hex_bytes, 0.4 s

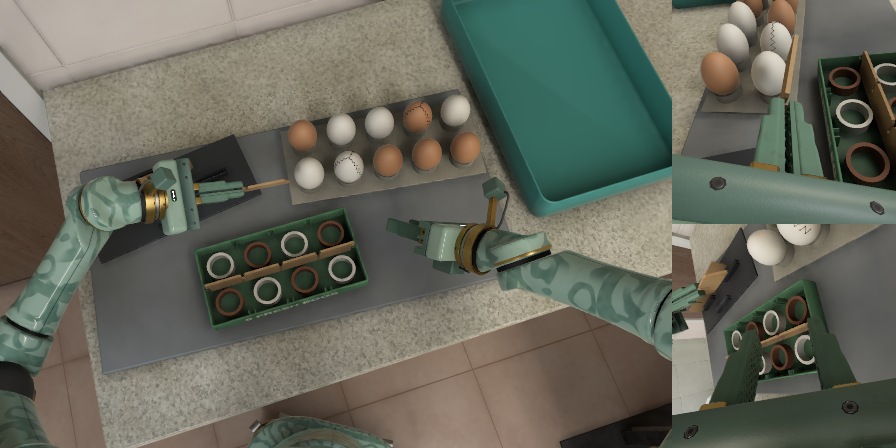R 102 870 297, -64 63 44, 75 64 18, 38. L -169 907 374, 86 42 29, 17 30 -94, 2. Base. Camera 1044, 0 94 33, 100 0 0

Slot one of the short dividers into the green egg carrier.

78282870EA6C6E7A97A73A759CE960791A32AFBFFF800800800
